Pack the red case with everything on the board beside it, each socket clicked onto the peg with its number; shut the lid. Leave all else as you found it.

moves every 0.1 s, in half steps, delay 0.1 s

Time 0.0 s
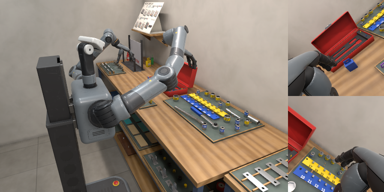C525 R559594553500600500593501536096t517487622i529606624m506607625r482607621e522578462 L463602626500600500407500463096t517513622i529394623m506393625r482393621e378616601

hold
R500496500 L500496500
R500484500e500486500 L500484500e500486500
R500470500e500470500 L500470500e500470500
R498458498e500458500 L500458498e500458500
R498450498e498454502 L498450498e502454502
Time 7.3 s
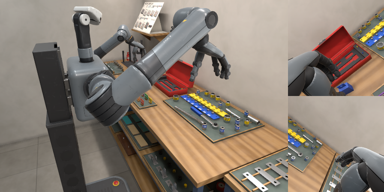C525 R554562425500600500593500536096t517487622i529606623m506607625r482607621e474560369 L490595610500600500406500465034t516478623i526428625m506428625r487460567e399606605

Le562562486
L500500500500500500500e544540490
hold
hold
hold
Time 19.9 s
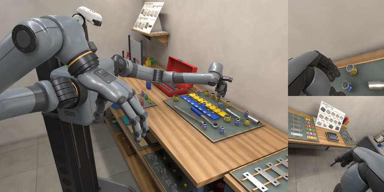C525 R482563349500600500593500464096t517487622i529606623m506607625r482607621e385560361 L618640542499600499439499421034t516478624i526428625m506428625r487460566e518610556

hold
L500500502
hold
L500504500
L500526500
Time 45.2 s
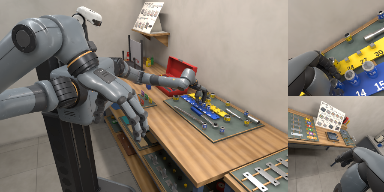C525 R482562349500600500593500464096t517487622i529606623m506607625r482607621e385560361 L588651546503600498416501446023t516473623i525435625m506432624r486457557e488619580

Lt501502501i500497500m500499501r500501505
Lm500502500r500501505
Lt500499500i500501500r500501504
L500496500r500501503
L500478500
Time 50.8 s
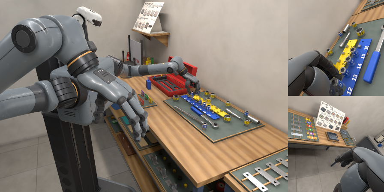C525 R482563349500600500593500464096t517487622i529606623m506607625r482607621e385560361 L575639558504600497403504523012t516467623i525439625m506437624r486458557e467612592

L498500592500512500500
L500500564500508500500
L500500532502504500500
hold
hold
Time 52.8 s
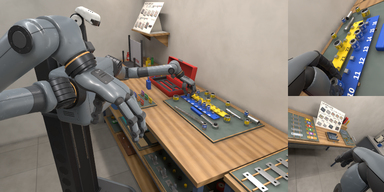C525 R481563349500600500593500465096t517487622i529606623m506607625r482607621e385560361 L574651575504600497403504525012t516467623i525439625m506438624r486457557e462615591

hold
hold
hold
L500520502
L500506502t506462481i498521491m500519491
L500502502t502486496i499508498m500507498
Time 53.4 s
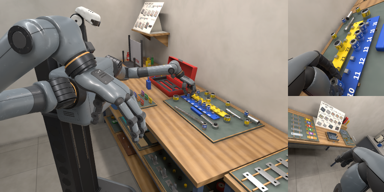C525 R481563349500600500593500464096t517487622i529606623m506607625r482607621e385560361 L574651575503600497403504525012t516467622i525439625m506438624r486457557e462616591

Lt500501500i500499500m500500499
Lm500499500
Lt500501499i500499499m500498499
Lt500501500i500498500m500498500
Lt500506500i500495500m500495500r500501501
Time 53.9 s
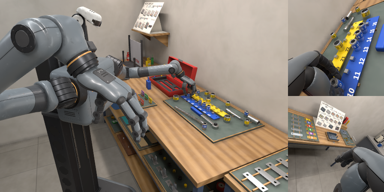C525 R482562349500600500593500464096t517487622i529606623m506607625r482607621e385560361 L574651575502600496403503525018t516470623i525437624m506435624r486457557e462615591

Lt500508500i501492500m500492500r500501505
Lt501506501i501495500m500495501
Lt501502501m500499500r500501505
Lr500501505
Lt500499500r500501504
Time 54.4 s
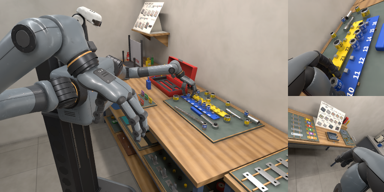C525 R482562349500600500593500464096t517487622i529606623m506607625r482607621e385560361 L574651575502600496403503525031t517477624i526430625m506429624r487459563e462615591

L500496500r500501503
L500478498
L500456492t500502500i500498500m500498500
L500442468500502502500
L502440436
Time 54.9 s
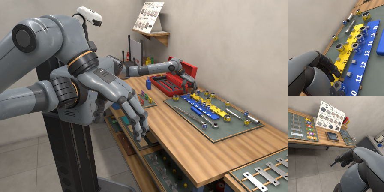C525 R482562349500600500593500464096t517487622i529606623m506607625r482607621e385560361 L574645574502600496403503525032t517477624i526429625m506429624r487460566e462614592

L504462406502504502500
L504490386
L504502380500504502500
L502504378500504502500
L502504380500504500500
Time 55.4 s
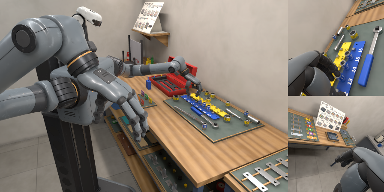C525 R482563349500600500593500464096t517487622i529606623m506607625r482607621e385560361 L575639546500600497404501528034t517478624i526428625m506428624r487460566e471611591

L504504378500504500500
L504504378500504502500
L504504380500504502500
L504504380500504500500
L502504380500504500500
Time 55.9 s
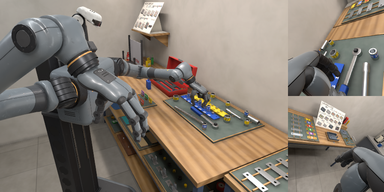C525 R482562349500600500593500464096t517487622i529606623m506607625r482607621e385560361 L577640510499600499405499532034t517478624i526428625m506428624r487460566e492612582

L502504382500504502500
L502504390500504502500
L502504412
L502502440498502500500
L500500470498502500500
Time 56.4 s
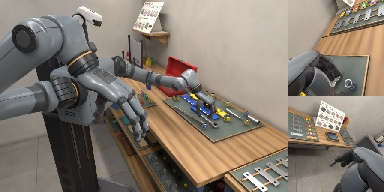C525 R482563349499600500593500464096t517487622i529606623m506607625r482607621e385560361 L577641485498600500406498534034t517478624i526428625m506428624r487460566e505616568

hold
hold
hold
L500524500500500498500
L498548500t500497500i500503500m500502500
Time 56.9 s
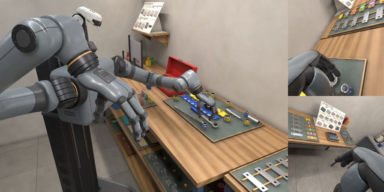C525 R482562349500600500593500464096t517487622i529606623m506607625r482607621e385560361 L577641483498600499406498535034t517478624i526428625m506428624r487460566e507617566

L496560500500500498500t500495500i500505500m500504500
L498554502502500496500t500495500i500505500m500504500
L498534502t500495500i499505500m500504500
Lt500496500i499505500m500504500
Lt500496500i499506500m500504500
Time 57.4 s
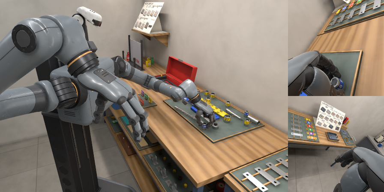C525 R482562349500600500593500464096t517487622i529606623m506607625r482607621e385560361 L577653483500600500406500535023t517472624i525434625m506433624r487460566e503621566

Lt500496500i499506500m500504500
L500500500t500501500i500501500m500504500
Lm500505500
Lt500497499i500503499m500499500
L500496500t502476492i499513496m500507496r500500499
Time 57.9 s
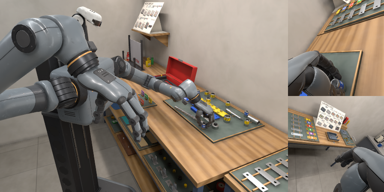C525 R482563349500600500593500464096t517487622i529606623m506607625r482607621e385560361 L577653483500600500406500535018t517472624i525438625m506438625r487460566e503621566

L500474500t504462483i498520492m500515492r500500497
L504448504500498500500t505462482i498521492m500517492
L516428524500490498500i498522491m500518491r500500497
L532424552498480498500t507461480i498523490m500519490r500500497
L550452580498466498500t508457476i498525488m500522488
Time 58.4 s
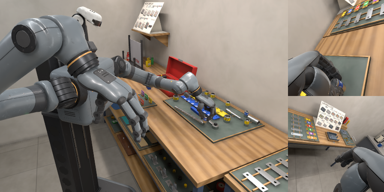C525 R482563349500600500593500464096t517487622i529606623m506607625r482607621e385560361 L579641486501600500405501530013t516468623i525439625m506438624r487460563e505618567

L562488600498456496500t509454472i498528487m500524487r500500497
L566506608500454496500t509453471i498529486
L564508602500458496500m500525486r500499497e494490514
L552506580500466496500e498490508
L536504556500474496500
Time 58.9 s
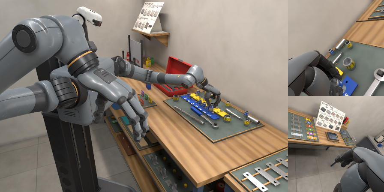C525 R482563349500600500593500464096t517487622i529606623m506607625r482607621e385560361 L596639513504600499400503493012t515467623i525439625m506437624r487459558e504615571

L518502530500486498500r500499499
hold
hold
hold
hold
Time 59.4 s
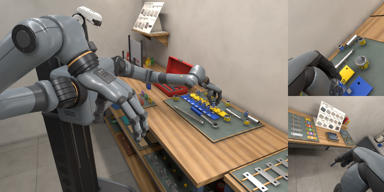C525 R482563349500600500593500464096t517487622i529606623m506607625r482607621e385560361 L599639518505600500401505484012t515467623i525439625m506437624r487458557e504614571

L500500498
L502514496500498500500
L502528494498494500500
L502536496
L500536498
L500534500500498500500
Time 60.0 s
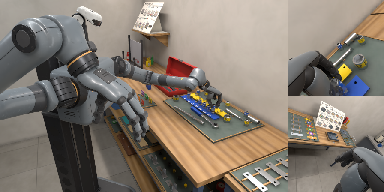C525 R482563349500600500593500464096t517487622i529606623m506607625r482607621e385560361 L599644517505600499402504481012t515467623i525439625m506437624r487458557e503616570

L500530500
L498528500
L500534500
L500538500
L500542502t510453470i498528486m500524487r500499499
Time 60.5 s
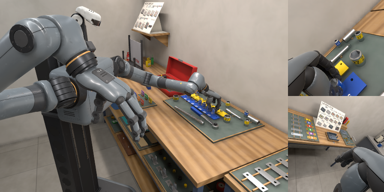C525 R481562349500600500593500464096t517487622i529606623m506607625r482607621e385560361 L599649517506600499402506481012t515467622i525440625m506437624r487458557e502619569

L500544502
L500540502
L500538502
hold
hold
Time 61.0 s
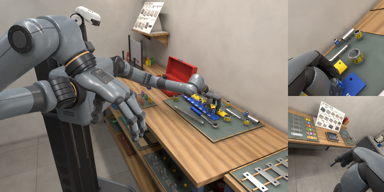C525 R481563349500600500593500464096t517487622i529606623m506607625r482607621e385560361 L599651517507600499402507481012t515466622i525439625m506437624r486457556e502619569

hold
L500522502
L500508502t507463481i498522490m500519491
L500508502t502486496i499508498m500507498
L500510500t500501500i500499500m500500499
L500510500i500498500m500499500
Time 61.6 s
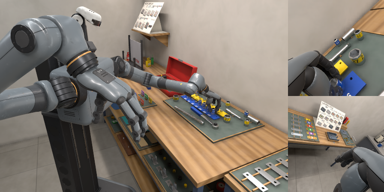C525 R482563349500600500593500464096t517487622i529606623m506607625r482607621e385560361 L599650517506600499402505480014t515468623i525439625m506437624r486457556e502619569

L500510500t500501500i500498500m500498500
Lt500501500i500498500m500498500
Lt501505500i501494500m500495500r500501502
Lt502508500i501493499m500493500r500501505
Lm500495500r500501505
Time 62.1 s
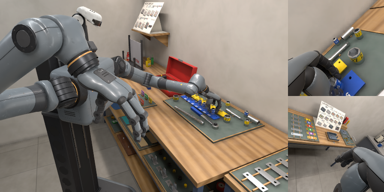C525 R482562349500600500593500464096t517487622i529606623m506607625r482607621e385560361 L599652517505600499402504481021t515471623i525435625m506433624r486457557e502619569

Lt501503501i500498500m500499501r500501505
Lm500502500r500501505
Lm500502500r500501504
L500496500r500501503
L500480500
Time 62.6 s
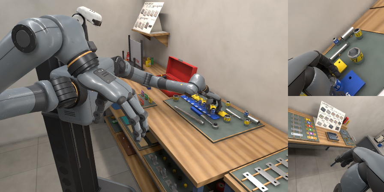C525 R482562349500600500593500464096t517487622i529606623m506607625r482607621e385560361 L599652517505600499402504481031t516477624i526430625m506430624r487459565e502619569

L504460496t500502500i500497500m500497500
L518446480500492502500t500508500i501492500m500492500
L534442462500484504500i501492500m500492500
L552468440500478508500
L560496432500474508500
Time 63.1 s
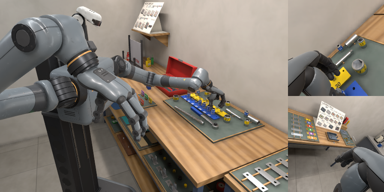C525 R482562350500600500593500464096t517487622i529606623m506607625r482607621e385560361 L603641513503600499403503475043t516483624i526423625m506423624r487460566e509617564

L550506440500476506500
L534506458500484504500
L516504480500492502500
hold
L500500500
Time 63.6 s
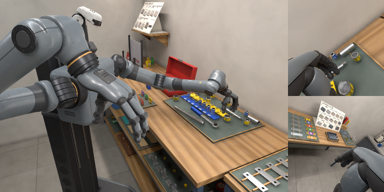C525 R482563349500600500593500464096t517487622i529606623m506607625r482607621e385560361 L614641500498600499409498459047t516485624i526421625m506421624r487460566e521613544

hold
L500504500
L500524500500500498500
L500544500t500495500i500503500m500503500
L500554502502500498500t500493500i500505500m500505500
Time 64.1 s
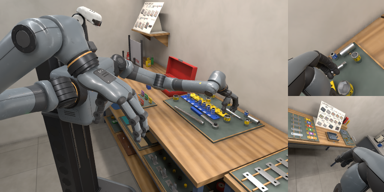C525 R482563349500600500593500464096t517487622i529606623m506607625r482607621e385560361 L614643500499600499409498459047t516485624i526421625m506421624r487460566e521614544

L502550502502500496500i500505500e492512506
L500532500t500495500i499506500m500505500
Lt500496500i499506500m500505500
Lt500496500i499506500m500505500
Lt501500500i500502500m500500501
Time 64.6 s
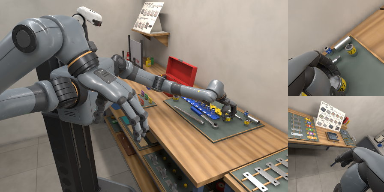C525 R482563349500600500593500464096t517487622i529606623m506607625r482607621e385560361 L614653500500600500409501459032t516477624i526429625m506428624r487460566e519617545

Lt502479494i499510497m500508497r500500499
Lt505460483i498520493m500518492r500500497
Lt507449471i498527489m500525488
L500494500t508451473r500500497
L500472500t509451472i498529489m500526488r500500497
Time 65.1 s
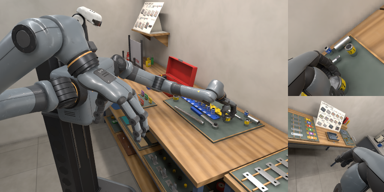C525 R482563349500600500593500464096t517487622i529606623m506607625r482607621e385560361 L614653500500600500409500459027t516474623i526431625m506430624r487460564e519617545

L500446504
L498426522500510500500r500500497
L494424546500524500500
L492450576498542500500r500499497
L488484598498556500500
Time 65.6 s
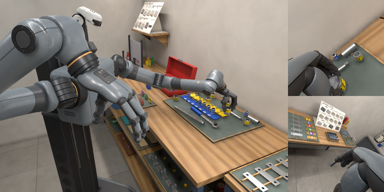C525 R482563349499600500593500464096t517487622i529606623m506607625r482607621e385560361 L614639504500600500406501466026t515473623i526431625m506430624r487460560e519613550

L488502608500562500500
L488506604500560500500r500499499e446474586
L490504584500548500500e460472562
L494500560500534498500
L498500530500518500500
